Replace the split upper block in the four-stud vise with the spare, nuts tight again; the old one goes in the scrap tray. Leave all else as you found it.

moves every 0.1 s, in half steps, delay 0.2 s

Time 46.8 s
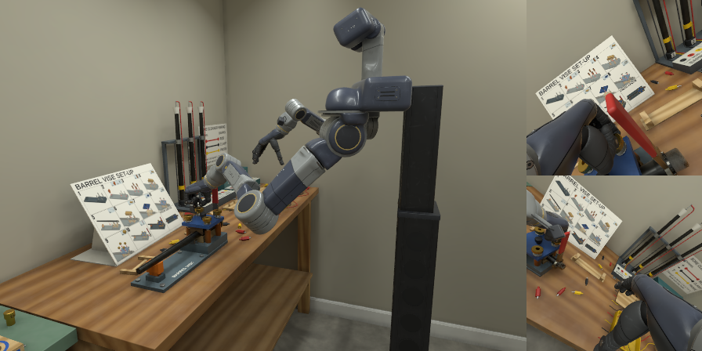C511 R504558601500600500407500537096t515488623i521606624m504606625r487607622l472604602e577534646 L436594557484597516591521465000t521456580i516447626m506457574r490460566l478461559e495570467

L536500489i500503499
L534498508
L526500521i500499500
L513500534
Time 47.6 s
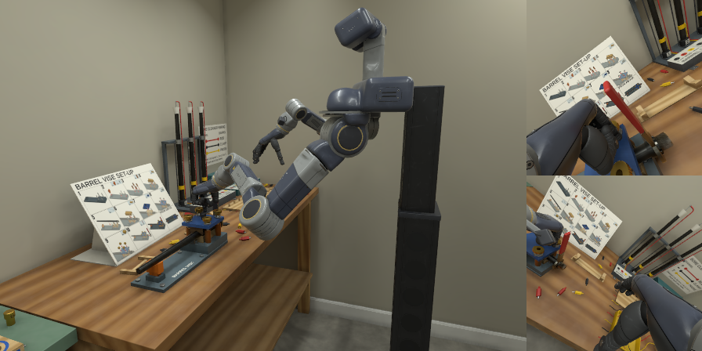C511 R504557600500600500407500537096t515488623i521606624m504606625r487607622l472604602e577534646 L444594555484598516591520465000t521457580i518457623m506457574r490460566l478461559e497572467

L472498486i499495501e492488494
L484498469i499495501e501498483
L496498459i499496501e508506472
L512500458
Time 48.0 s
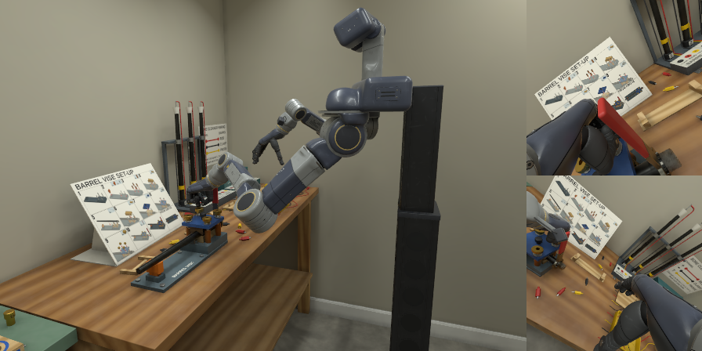C511 R504558601500600500407500537096t515488623i521606624m504606625r487607622l472604602e577534646 L438594560484598515591520465000t521456580i517452625m506457574r490460566l478461559e494569469

L526500463
L535500478i500502499
L535500497i500503499
L528502516i500501500
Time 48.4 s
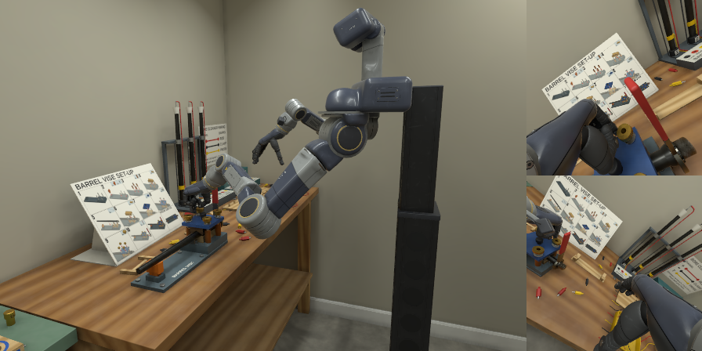C511 R504557600500600500407500537096t515488623i521606624m504606625r487607622l472604602e577534646 L438593551484597516592521466000t521456580i516447626m506457574r490460566l478461559e497571463

L518500530
L506498538i499498501
L489500537i499495502
L475500529
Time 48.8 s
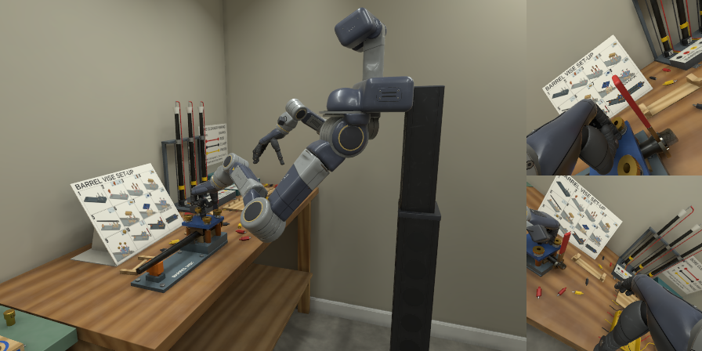C511 R504557600500600500407500537096t515488623i521606624m504606625r487607622l472604602e577534646 L444593553484597516591521465000t521456580i518456623m506457574r490460566l478461559e499573464

L468500512i499494502
L470498493i499494502e487486500
L478498476e496492487
L482498468e500498481
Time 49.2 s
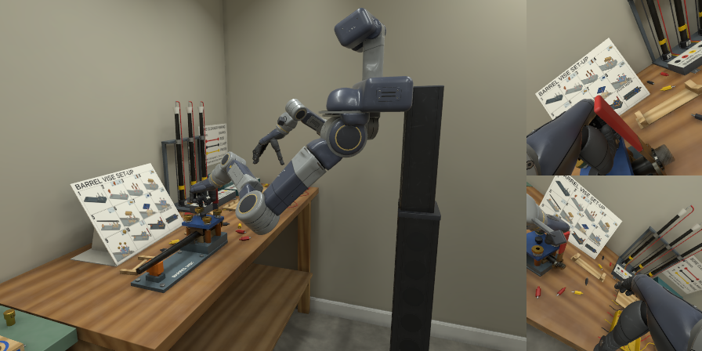C511 R504558601500600500407500537096t515488623i521606624m504606625r487607622l472604602e577534646 L440594560484598515591520465000t521456580i517453624m506457574r490460566l478461559e495570470

L482500470i499500500e503498482
L485500478i500501500
L491500490i500503499
Li501504499
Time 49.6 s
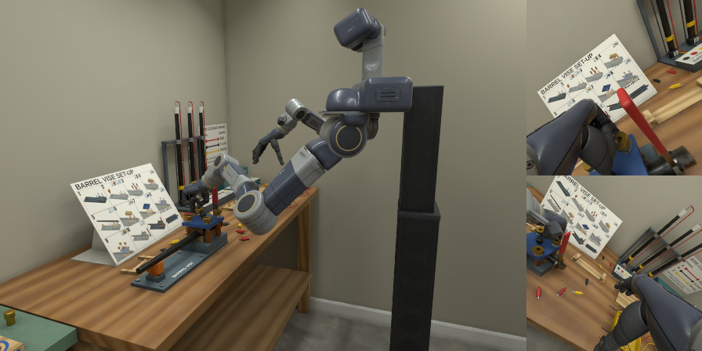C511 R504557600500600500407500537096t515488623i521606624m504606625r487607622l472604602e577534646 L435594555484598515592520465000t521456580i516448626m506457574r490460566l478461559e495569466

hold
hold
L494500475
L485502452
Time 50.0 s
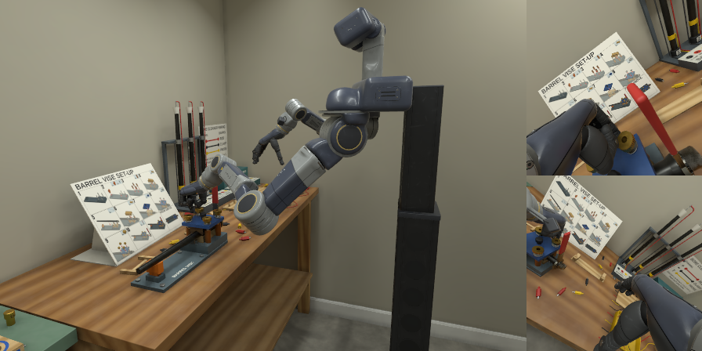C511 R504558600500600500407500537096t515488623i521606624m504606625r487607622l472604602e577534646 L433594554484598516591520465000t521456580i517451625m506457574r490460566l478461559e495569466

L483502445
L485502446
L499502442e519508460
L513502441e527512458
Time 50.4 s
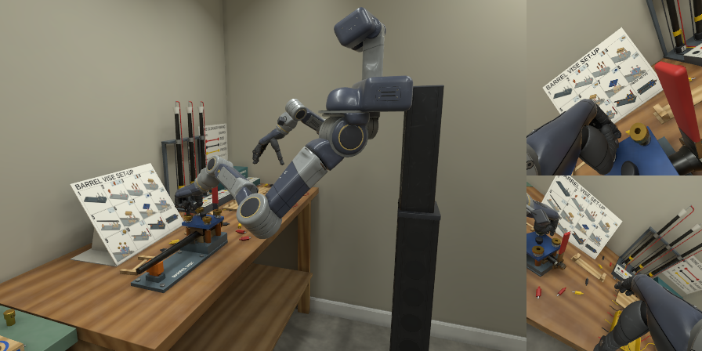C511 R504557600500600500407500537096t515488623i521606624m504606625r487607622l472604602e577534646 L430594546484597516592521465000t521456580i517452625m506457574r490460566l478461559e497570461

L525502452e530514468
L535500472i501508498e525514480
L539498496i501509497
L533500517i501506498
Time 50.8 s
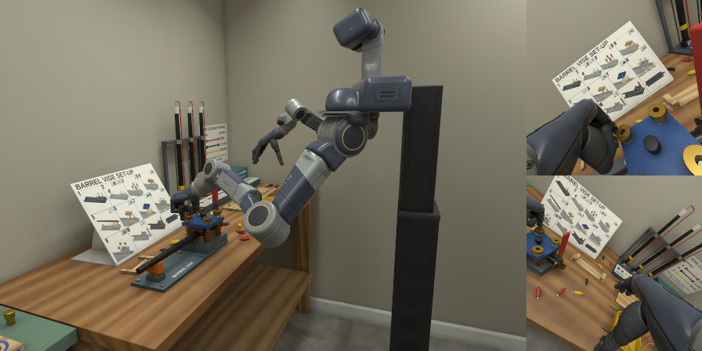C511 R503558601500600500407500537096t515488623i521606624m504606625r487607622l472604602e577534646 L431595535484597516592521466000t521456580i516445626m506457574r490460566l478461559e503573452

L519500534i500505498
L505500542i500503499
L490500541
L477500532i499497501
